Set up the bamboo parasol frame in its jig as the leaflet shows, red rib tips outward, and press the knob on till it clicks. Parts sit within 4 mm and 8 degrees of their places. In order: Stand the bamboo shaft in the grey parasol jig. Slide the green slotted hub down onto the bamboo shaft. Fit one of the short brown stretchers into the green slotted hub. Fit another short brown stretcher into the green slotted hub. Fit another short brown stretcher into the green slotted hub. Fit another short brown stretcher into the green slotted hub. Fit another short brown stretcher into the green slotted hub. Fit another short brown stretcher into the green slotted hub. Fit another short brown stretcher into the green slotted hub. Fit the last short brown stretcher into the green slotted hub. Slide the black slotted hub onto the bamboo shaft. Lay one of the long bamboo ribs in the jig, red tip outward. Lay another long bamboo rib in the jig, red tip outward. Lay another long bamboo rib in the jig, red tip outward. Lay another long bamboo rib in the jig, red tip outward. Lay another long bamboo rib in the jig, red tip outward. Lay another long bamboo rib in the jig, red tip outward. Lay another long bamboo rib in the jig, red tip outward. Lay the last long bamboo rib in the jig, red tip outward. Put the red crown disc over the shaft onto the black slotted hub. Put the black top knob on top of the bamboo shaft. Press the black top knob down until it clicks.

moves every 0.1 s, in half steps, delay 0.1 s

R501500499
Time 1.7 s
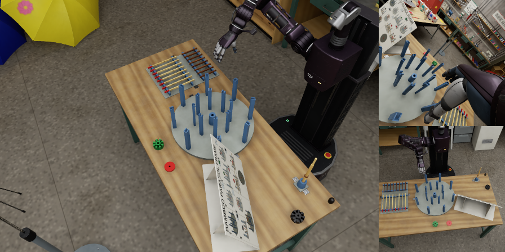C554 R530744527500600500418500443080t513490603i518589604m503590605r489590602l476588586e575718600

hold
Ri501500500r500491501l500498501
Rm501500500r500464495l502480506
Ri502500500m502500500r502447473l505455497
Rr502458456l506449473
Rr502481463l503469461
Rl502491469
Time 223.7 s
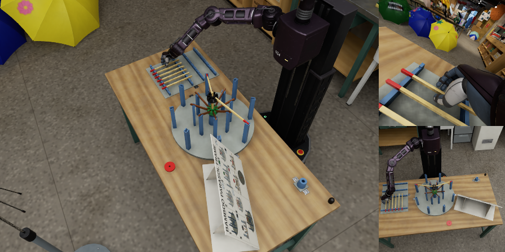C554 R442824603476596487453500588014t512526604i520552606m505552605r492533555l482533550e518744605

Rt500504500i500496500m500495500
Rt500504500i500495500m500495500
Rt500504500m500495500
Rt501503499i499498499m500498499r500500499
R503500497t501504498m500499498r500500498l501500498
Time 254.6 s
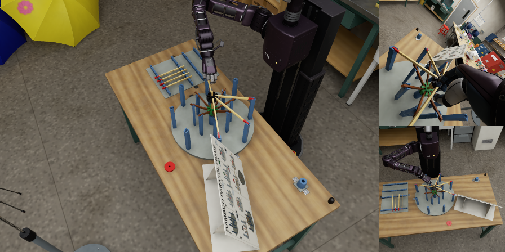C554 R510765510499600499518499402015t513525605i520553605m505554606r492534555l482533550e503716599

R428536586501484501500e527536564
R428536586501484501500
R428538586503486500500
R429542582503486500500
R432552579501486501500
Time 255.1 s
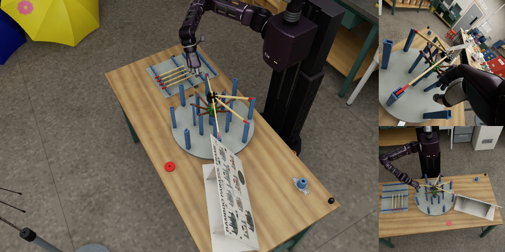C554 R491774532500600499530500405015t513525605i520553605m505554606r492534555l482533550e509725613

R438562573501486501500
R442574569501488501500
R446584562501488501500e492522489
R449590559501490501500
R450588558501490501500
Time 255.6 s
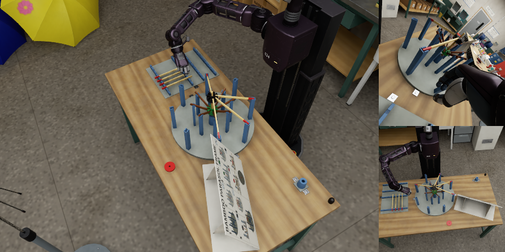C554 R475790550500600500541500409015t513525605i520553605m505554606r492534555l482533550e509731615

R455582554501490501500
R462574547501492501500
R470562535501494501500
R480550525501496501500
R489534514
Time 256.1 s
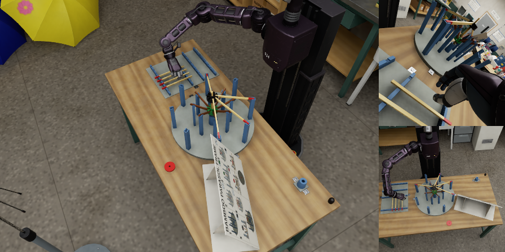C554 R465810563500600500547500412015t513525605i520553605m505554606r492534555l482533550e506740607

R496520504
R500510500
R501504499
hold
hold
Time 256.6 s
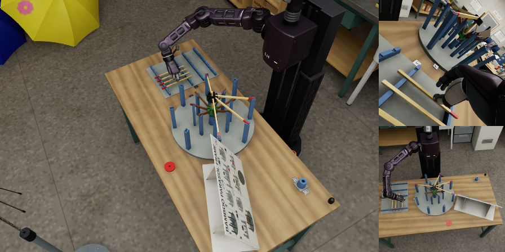C554 R463816565500600500548500412015t513525605i520553605m505554606r492534555l482533550e505743604

hold
Re494492494
hold
Re494482492
hold
hold
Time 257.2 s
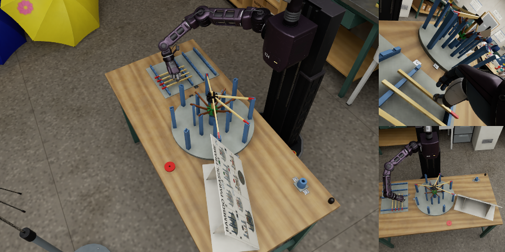C554 R463816565500600500548500412015t513525605i520553605m505554606r492534555l482533550e504742603

hold
R503502500
R501514501
R501528501
R501534501
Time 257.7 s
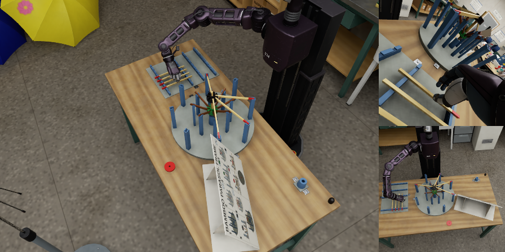C554 R463818565500600500548500412015t513525605i520553605m505554606r492534555l482533550e504741602

R501534501
R501524501
R501514499
hold
hold
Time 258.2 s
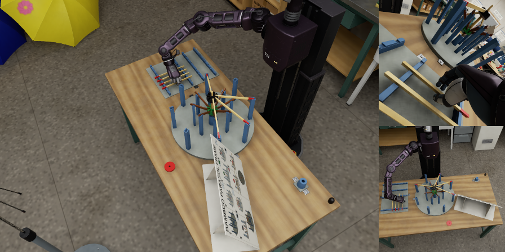C554 R462824565500600500548500412015t513525605i520553605m505554606r492534555l482533550e503746599

R503498500
Rt500505500i500494500m500494500
hold
Rt500505500i500494500m500494500
Rt500505500i500494500m500494500
Rt500505500i500494500m500494500
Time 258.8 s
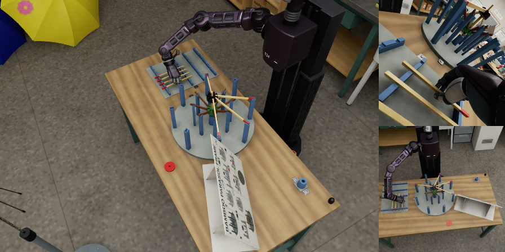C554 R463824565500600500548500412004t513530605i520547606m505547606r492534555l482533550e503746599

Rt500504498i499497498m500498498
Rt500505498r500500498l500500498
hold
R501500499t501505498r500500497l500500498
Rl500501498
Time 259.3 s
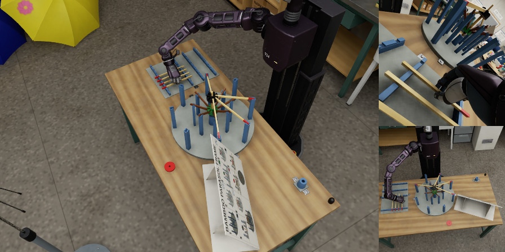C554 R462824566500600500548500412003t513530605i520546605m506546605r492534554l482533548e503746599

hold
hold
R504474499
R504450493
R509426477500504497500
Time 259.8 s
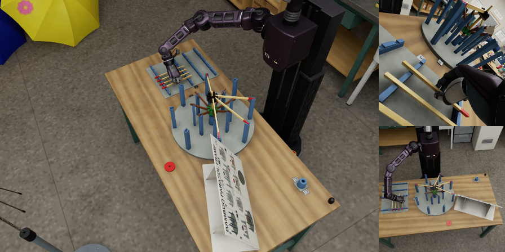C554 R462821565500600500548501412003t513531604i520546605m506547605r492534552l482534546e503746600

R513416456501506496500
R519410439503510494500e499446513
R520408429503510494500
R521408425501510493500
R521408425503510492500
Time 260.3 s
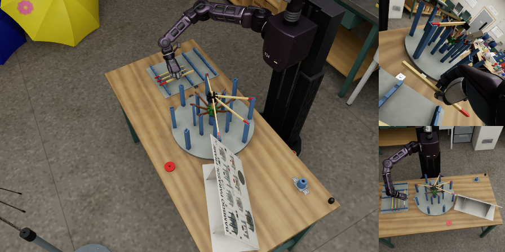C554 R466801553503600502542500409003t513531604i520546605m506547605r492534552l482534546e504733604

R521412428503512492500
R521414425503512492500e493462479
R524422417503512492500e490460467
R526434407503512492500e486466455
R529450398501514490500e483472443
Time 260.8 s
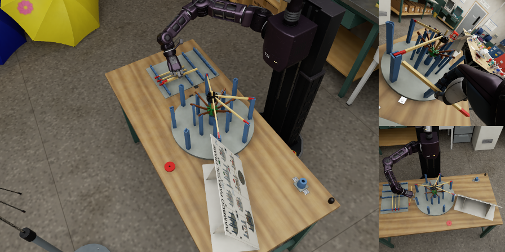C554 R471780534510599504533501406003t513531604i520546605m506547605r492534552l482534546e502724600

R529460393500516489500e485474436
R530466391503516489500
R531468390503516489500
R531468393501516490500
R531470395501516490500
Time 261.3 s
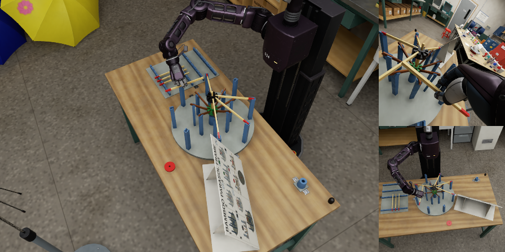C554 R478771507521598505520500402003t513531604i520546605m506547605r492534552l482534546e498717583

R527478405500514492500
R524492419501512493500
R516516451504510496500
R510534479504506499500
R506534497504504499500
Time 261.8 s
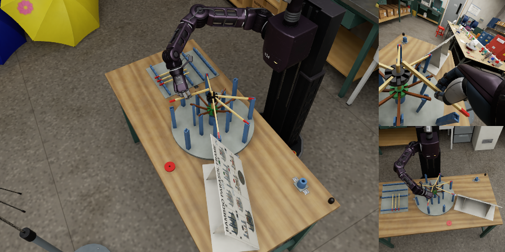C554 R483769488527596505510502401003t513531604i520546605m506547605r492534552l482534546e498716567

R506524500503502500500
R504510499
hold
hold
hold
hold
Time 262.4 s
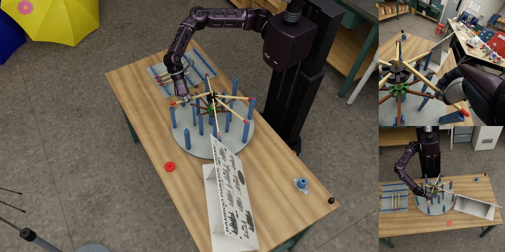C554 R484774488527596506509504400003t513531604i520546605m506547605r492534552l482534546e497719566

R499506499500498503500
R497514497500496503500
R497514497
R499508499
hold
R503500500
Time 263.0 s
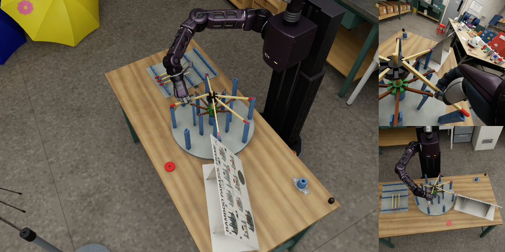C554 R483776488526596506511504401003t513531604i520546605m506547605r492534552l482534546e497721565

hold
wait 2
R503502500
R503504500
R503508500
R503510500
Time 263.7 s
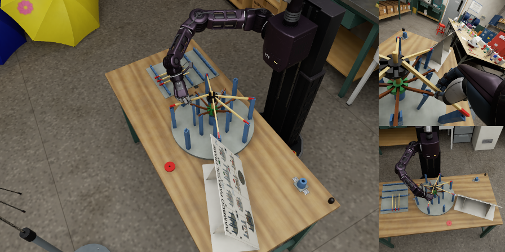C554 R483777488526596506510504401003t513531604i520546605m506547605r492534552l482534546e497721565

R506510500
R508508500
R508508500
R506508500
hold
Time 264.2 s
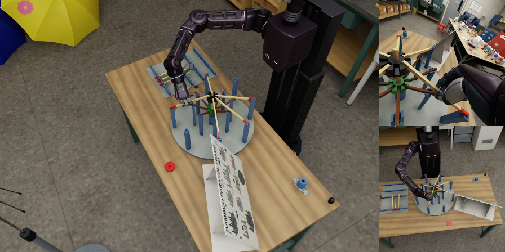C554 R484780488526596506510504401003t513531604i520546605m506547605r492534552l482534546e497722565

R503502500
hold
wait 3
R503502500t500503499i500498500m500499500r500501499
Rt500501500i500499500r500500499
Rt500499500i500501500m500501500r500499500
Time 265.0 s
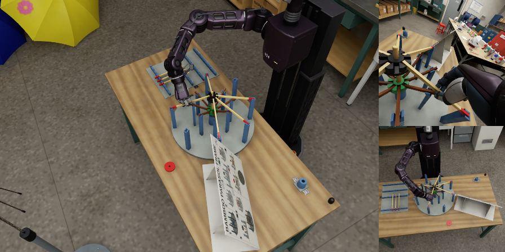C554 R484780488526596506510504401003t513531604i520546605m506547605r492534552l482534546e497723565

Rt500497500i500503500m500503500r500500501
Rt500496500i500505500m500505500
Ri500505500m500505500
Rr500500502l500500501
hold
